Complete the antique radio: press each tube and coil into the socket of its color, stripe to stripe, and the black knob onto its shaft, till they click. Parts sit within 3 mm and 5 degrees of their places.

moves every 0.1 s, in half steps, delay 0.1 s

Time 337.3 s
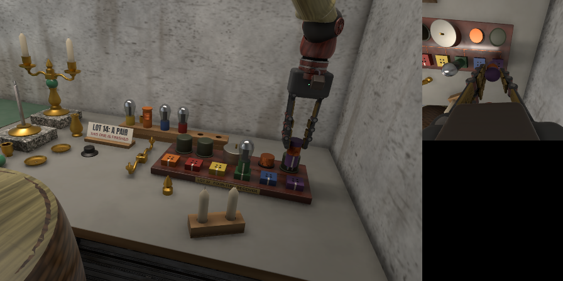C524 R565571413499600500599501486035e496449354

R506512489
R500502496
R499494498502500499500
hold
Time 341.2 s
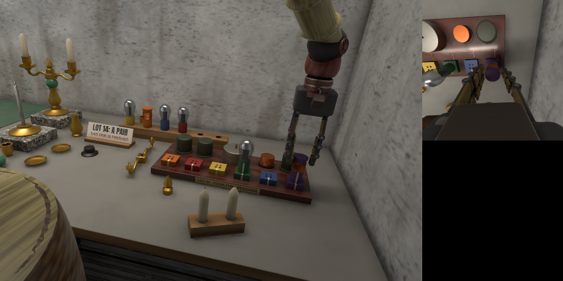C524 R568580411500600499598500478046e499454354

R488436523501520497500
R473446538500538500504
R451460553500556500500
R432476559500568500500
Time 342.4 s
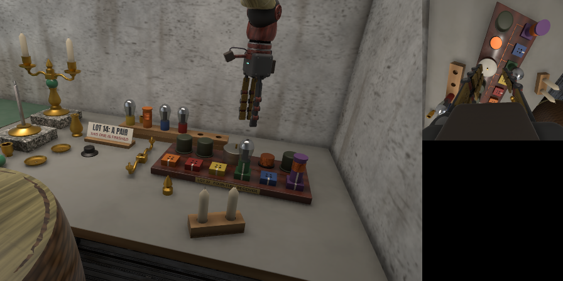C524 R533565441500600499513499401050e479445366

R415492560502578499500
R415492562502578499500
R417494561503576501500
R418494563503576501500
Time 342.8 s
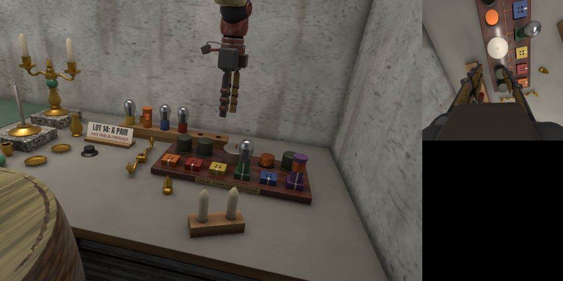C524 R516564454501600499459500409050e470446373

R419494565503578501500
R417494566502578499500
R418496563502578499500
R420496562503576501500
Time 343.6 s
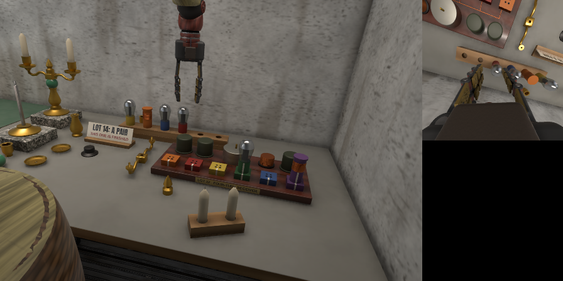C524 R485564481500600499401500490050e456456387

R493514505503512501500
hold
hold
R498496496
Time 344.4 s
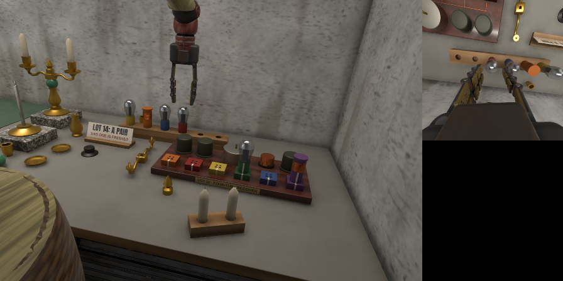C524 R482567484500600500400500502050e455458389

hold
R503496497
hold
R502498495
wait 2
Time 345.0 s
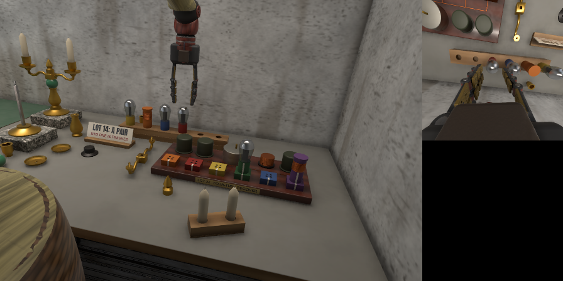C524 R482567483500600500400500502050e455458389

hold
hold
hold
R501496497
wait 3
R501514497500498500500
R503532497500496500500
R502548495
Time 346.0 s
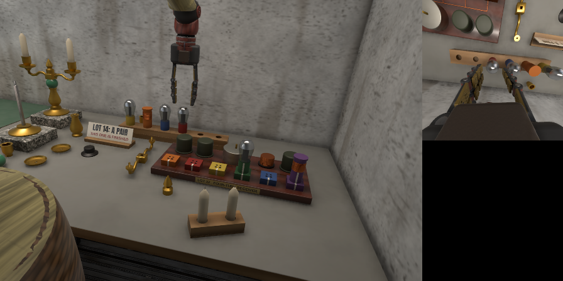C524 R482568483500600500400500501050e455459389

R501546497500500500482
R500534496
R500520496502500499500
R500506496
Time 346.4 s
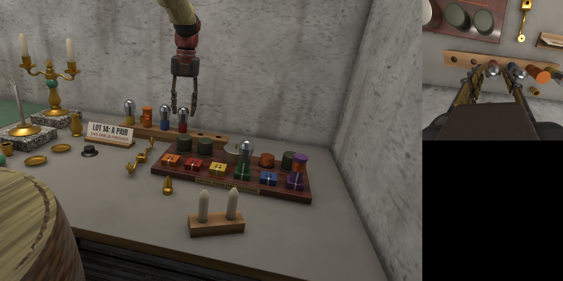C524 R483578483500600499400500500050e456464391

hold
hold
hold
hold
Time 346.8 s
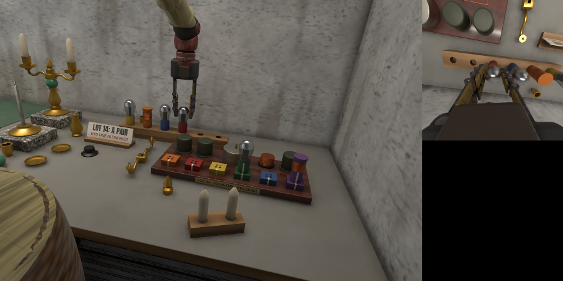C524 R483579483500600500400500500039e456464391

R499496498500500500490
hold
hold
R501472497500498500500
R500448496500492500500
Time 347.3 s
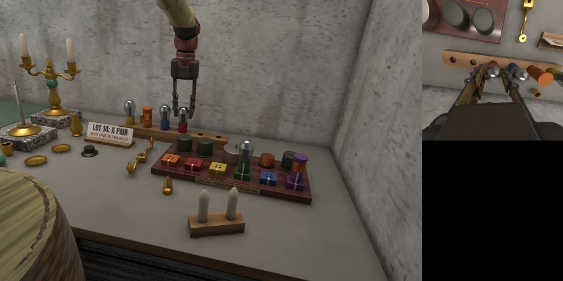C524 R483579483500600500400500500039e456464391

R502432488500470500500
R505440476500446500500
R509454466500430500500
R513466453498424501500
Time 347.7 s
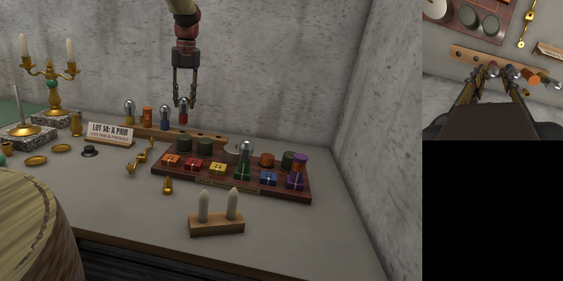C524 R483568481500600500402500480039e455457387

R512476447498422501500
R514478446498422501500
R514480446498424501500
R514484446498424501500
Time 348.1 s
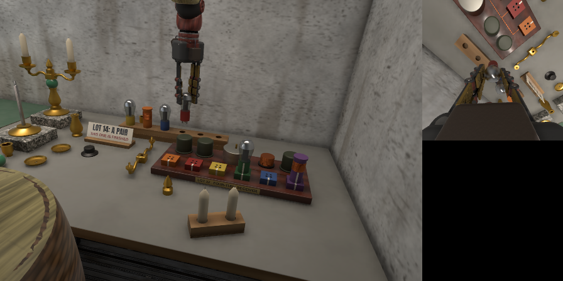C524 R486563471500600501427500431039e456448381

R513484444500422500500
R513486444499422498500
R513488444499424498500
R513492444498424501500
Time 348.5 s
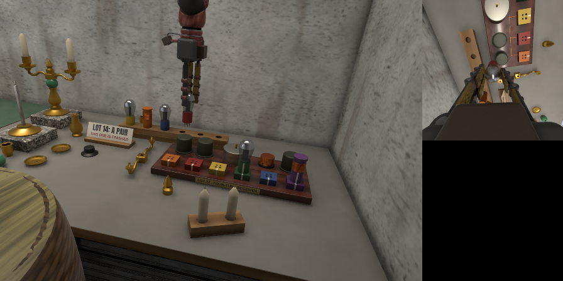C524 R489561460500600501475501403039e456440373

R513496444498422501500
R513498444498422501500
R513500444497422499500
R513504444500424500500
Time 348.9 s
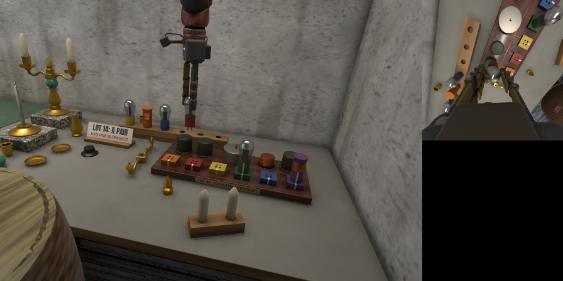C524 R492560449500600500529501404039e457435367

R514508446500424500500
R513514444498422501500
R512516447497422499500
R511520450499424498500
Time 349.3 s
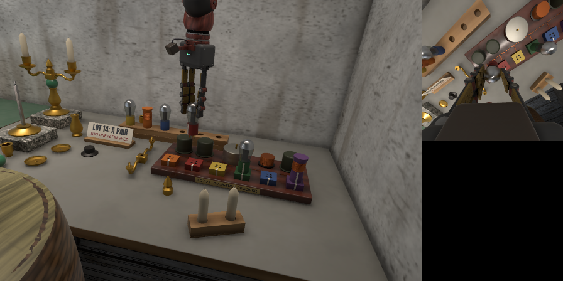C524 R495563438499600500575501434039e459431361

R512524451500424500500
R511528454500428500500
R507526466500448500500
R504524479497472499500
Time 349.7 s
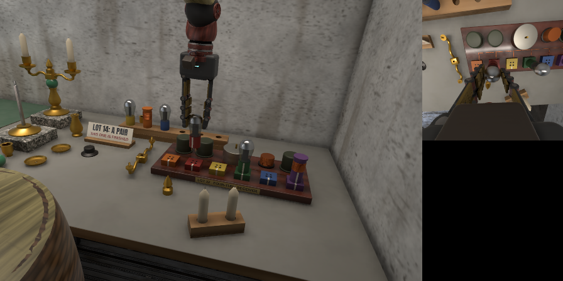C524 R497568428500600500598500482039e460430357

R501514491499488498500
R498504496500496500500
hold
hold
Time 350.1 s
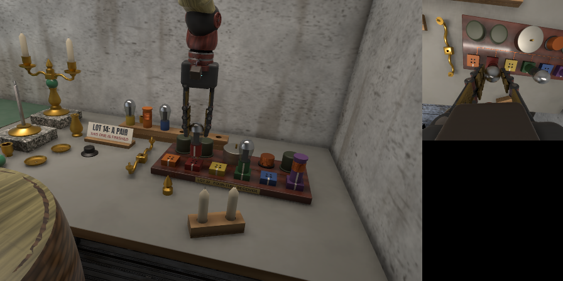C524 R498572426500600500600500496039e461431358

hold
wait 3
R497496499
hold
R497496499
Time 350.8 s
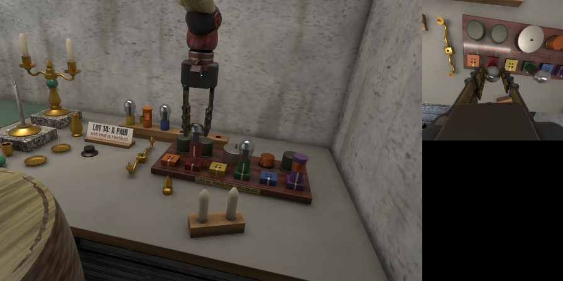C524 R498572426500600500600500496039e461431358

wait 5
R498506496501500502500
R498516496502502504500
R498522496
R499520498
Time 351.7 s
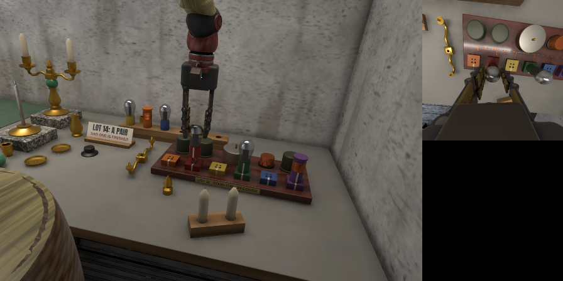C524 R498574426498600500600502495039e462433358

R499520498
R497522499
R497520499
R497520499
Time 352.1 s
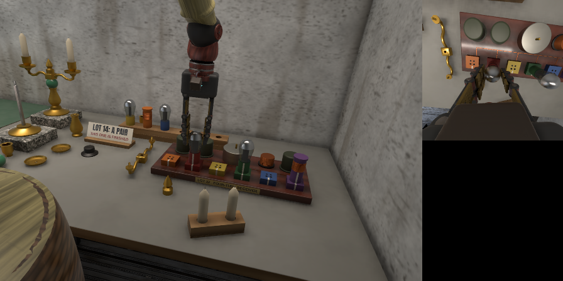C524 R498578426498600500600502495039e463435360

hold
R497522499
hold
hold
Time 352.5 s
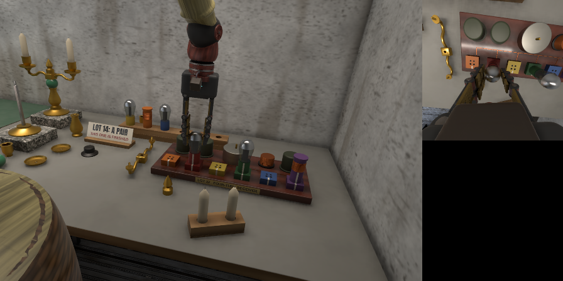C524 R498578426498600500600502495039e464436361

R499508498500500500511
R499496498
R499494498
hold
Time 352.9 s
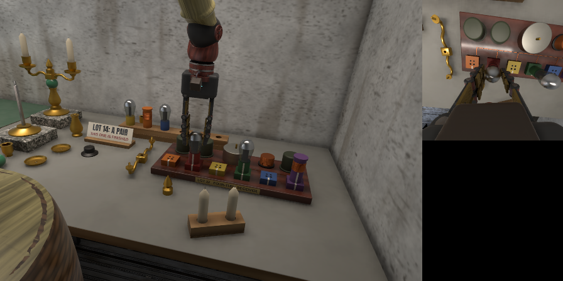C524 R498579426498600500600502495042e464436361

R498492494
hold
hold
hold
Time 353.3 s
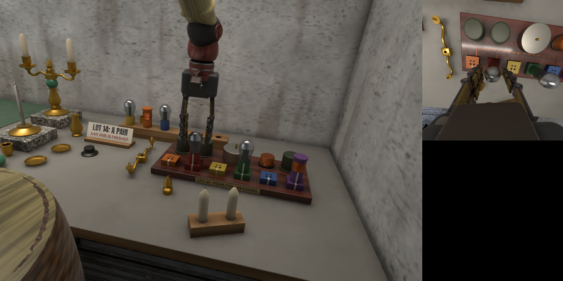C524 R498578426498600500600502495050e463435360

hold
hold
hold
R499474503
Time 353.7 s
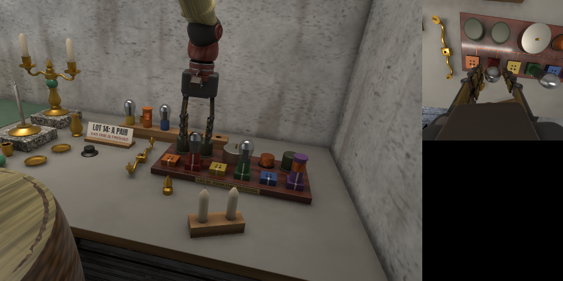C524 R498578426498600500600502495050e463435360

R497452512500506500500
R493442535500528500500
R486452554497552499500
R478462570499568498500
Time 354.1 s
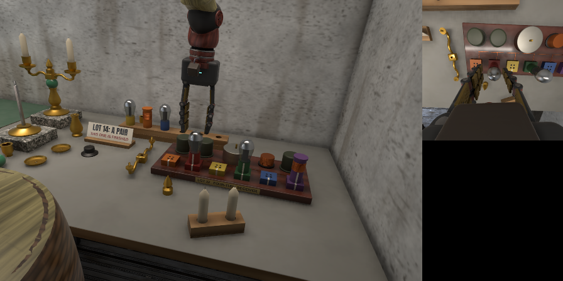C524 R497570431498600501598502482050e462432359

R469472570499576498500
R461478567500578500500
R455484563500578500500
R452488562500580500500
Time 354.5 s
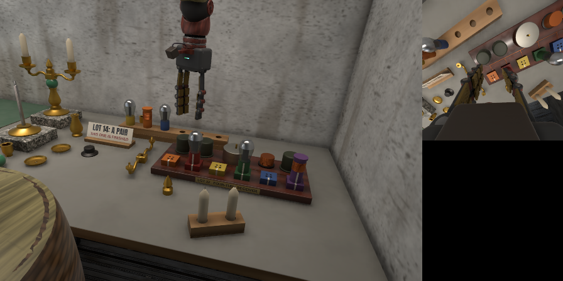C524 R491565445499600500575501434050e458434365

R450492562500580500500
R453494563502578499500
R456496564502578499500
R458500565502578499500
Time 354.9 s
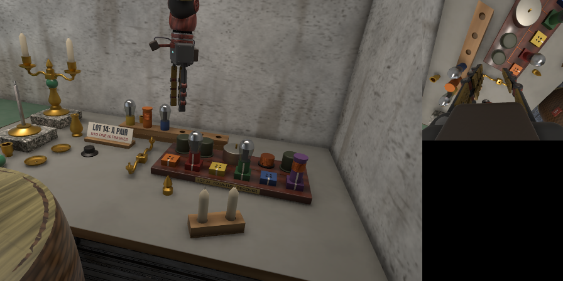C524 R481564459499600500528500404050e454439372

R462502568502578499500
R464504568500578500500
R464502568502578499500
R462502564502578499500
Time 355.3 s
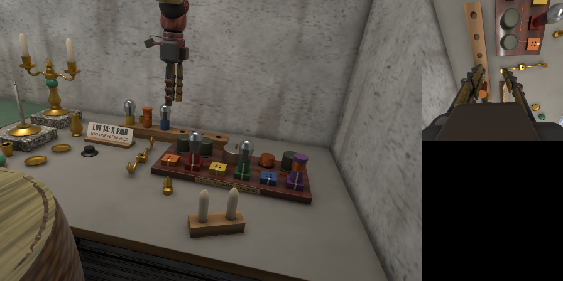C524 R473565474500600499472499404050e450447381

R462502559502572499500
R473506544502554499500
R485512526502534499500
R495506509503516501500
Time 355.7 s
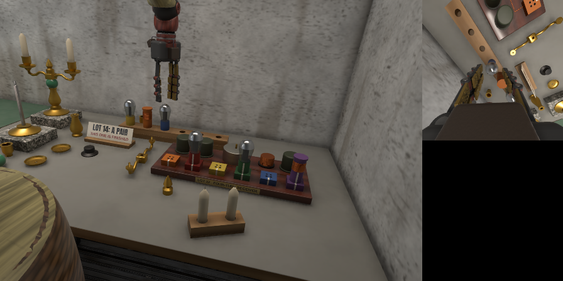C524 R466567485500600499433499426050e447456389

R500500500
hold
hold
hold
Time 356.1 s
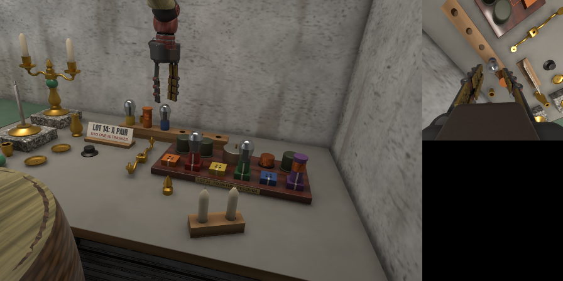C524 R466567486500600500430500429050e446458390

hold
hold
R503496497
hold
R502496495
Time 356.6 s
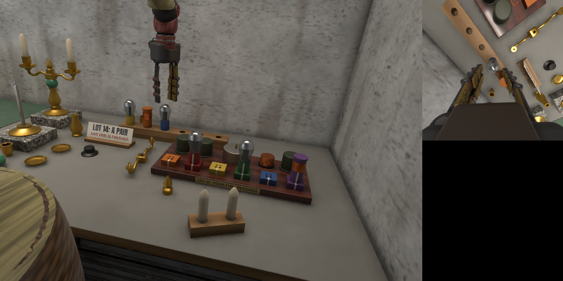C524 R466567486500600500430500428050e447458390

hold
hold
hold
R501500497500472500500
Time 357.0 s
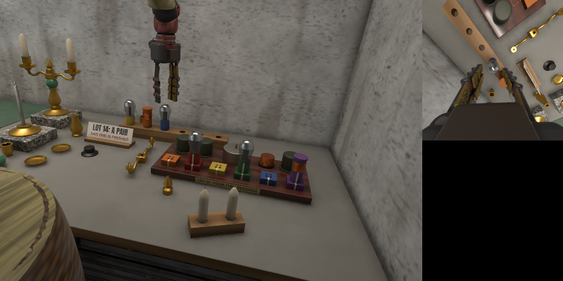C524 R466567486500600500430500428050e447457390

R501510497500448500500
R501532497500458500500
R501548497500484500482
R501546497
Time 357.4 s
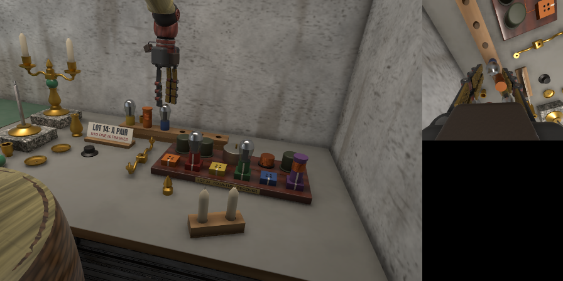C524 R466572486500600500450500413050e447459391

R501532497
R500512496
hold
hold
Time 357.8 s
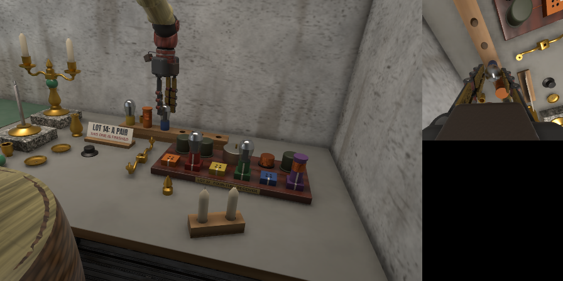C524 R466578486500600499450500413040e447463393

hold
hold
hold
hold
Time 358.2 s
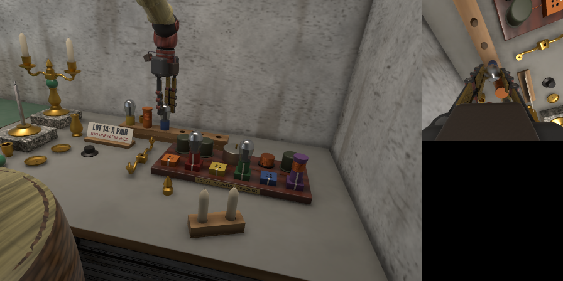C524 R466578486500600500450500413039e447463392

R501470497
R505446496500498500500
R514432487502494499500
R530444468500488500500
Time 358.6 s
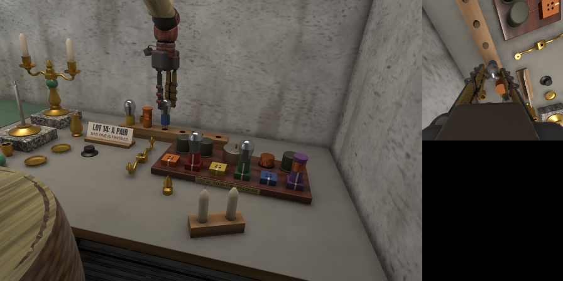C524 R466572486500600500451500413039e447460391

R559458445500470500500
R586472422498450501500
R602480413498438501500
R605478414498434501500
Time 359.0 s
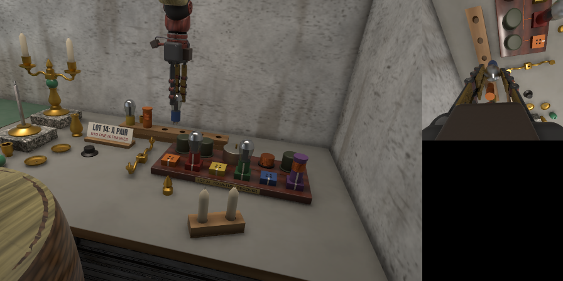C524 R480564474500600501475501403039e452450383

R604480417497432499500
R605482421497432499500
R608486422497434499500
R609490423500434500500
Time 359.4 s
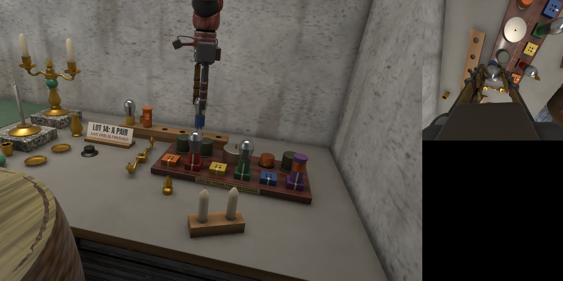C524 R501561457500600500523500403039e462442373

R610496425500434500500
R610502427499432498500
R610510427497432497500
R607518424499434498500
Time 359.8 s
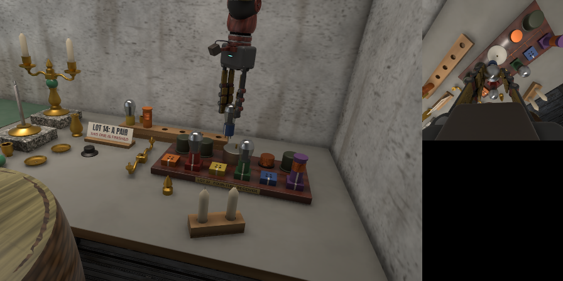C524 R525561441499600501565501424039e473440365

R598520419499434498500
R587520413499436498500
R565520414499444498500
R546520424499456498500
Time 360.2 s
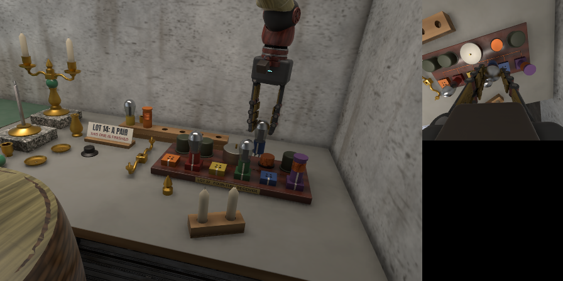C524 R545567424499600500592501461039e483442359

R528522447499472498500
R515522470499486498500
R505514487
R500502496
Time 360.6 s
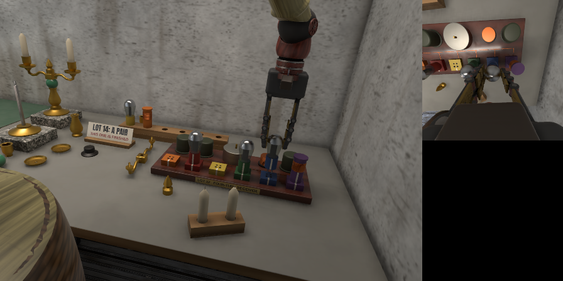C524 R551572415500600500598500478039e488443354

R497494499500500500500
hold
hold
hold
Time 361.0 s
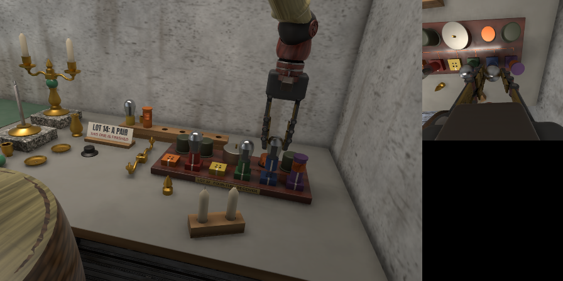C524 R551572415500600500598500478039e488443354

hold
hold
R495496498
R493496499
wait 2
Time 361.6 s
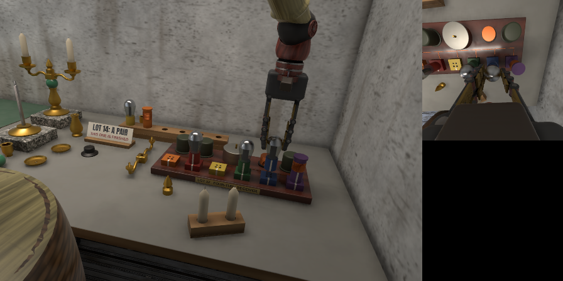C524 R550572415500600500598500478039e488443354

hold
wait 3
R498502496
R500508496503500501500
R498516496
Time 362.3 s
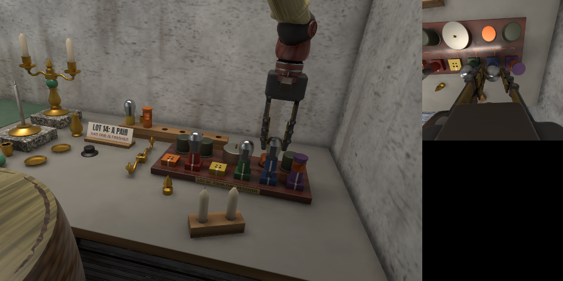C524 R550573415500600500598500478039e488443354

R499518498
R497520497
R497520499
R497520499
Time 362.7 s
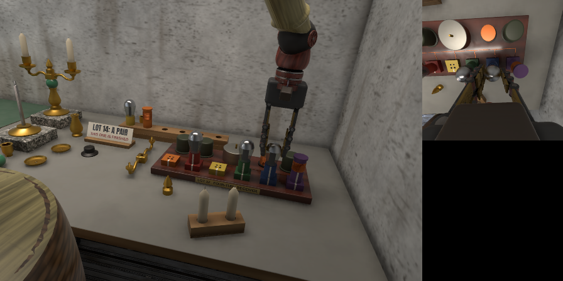C524 R551577414499600501598501478039e490446355

R497520499
R497520499
hold
hold
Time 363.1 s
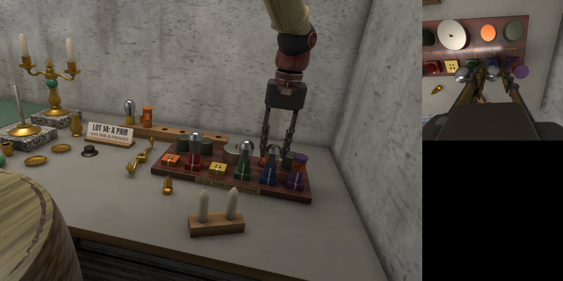C524 R551578414499600501598501478039e491447355

R497508499499500498511
R497496499
R497492499
hold
hold
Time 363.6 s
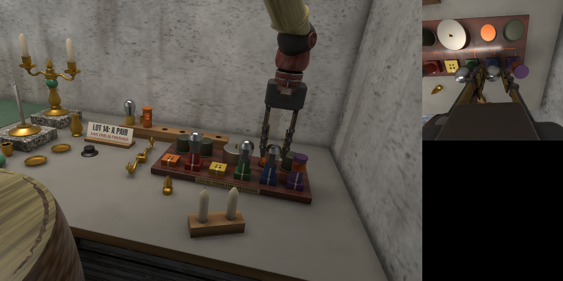C524 R551578414499600501598501478039e490446355

hold
hold
hold
hold
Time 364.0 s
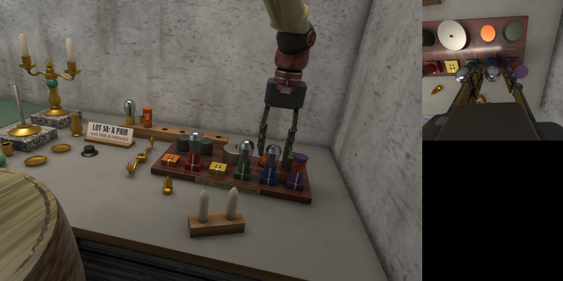C524 R551577415500600501598500478050e490446355

hold
R497472503500496500500
R494446511500490500500
R484430535500476500500
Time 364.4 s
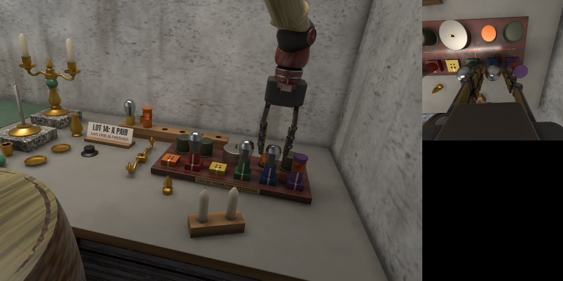C524 R551574415500600501598500480050e489445355

R469434555500458500496
R441446571500438500500
R417456576500426500500
R399466575500420500500
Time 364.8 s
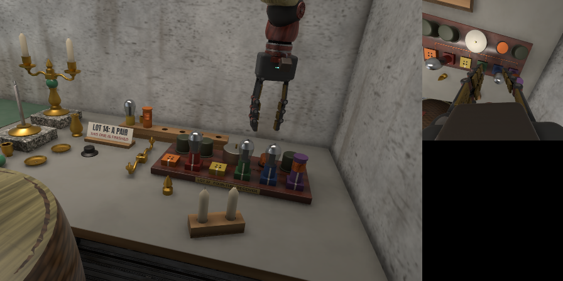C524 R542562427500600501599500515050e483441357

R393472571500420500500
R392480568500420500500
R392484568500420500500
R392492568501418502500
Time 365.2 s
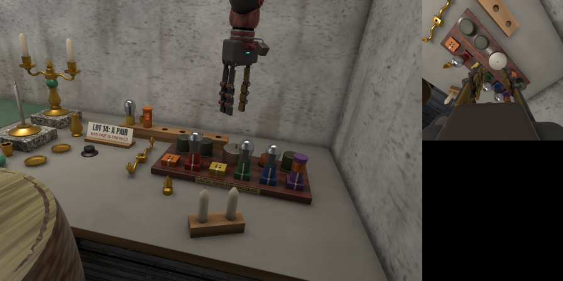C524 R521558443500600500575500566046e472438363

R391496566501418502500
R391502566501420502500
R389506567502420499500
R388512565502420499500
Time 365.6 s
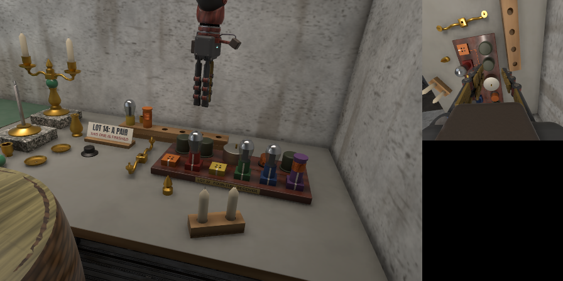C524 R498558457500600500525500597046e462439370

R388516565501420502500
R391514566501420502500
R393514565501420502500
R393510565500420500500
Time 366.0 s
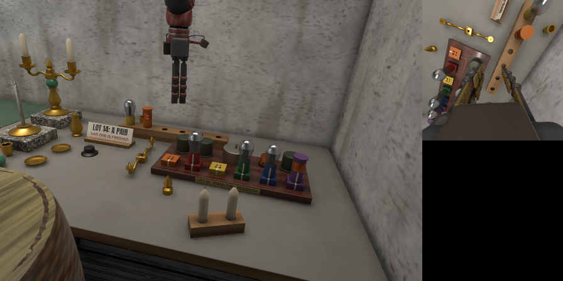C524 R476562471500600500468500595046e452444379

R397508563500422500500
R407508557501430502500
R424510547501444502500
R449510533503462501500
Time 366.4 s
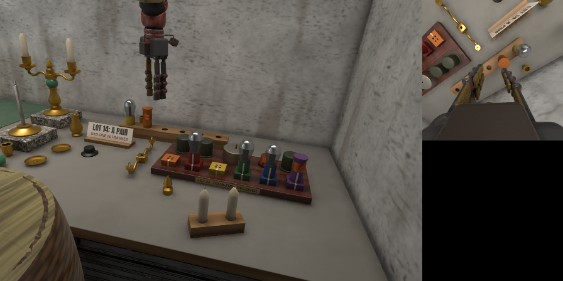C524 R455564485500600499424501565046e442452388

R469510520503478501500
R486504508503490501500
hold
hold
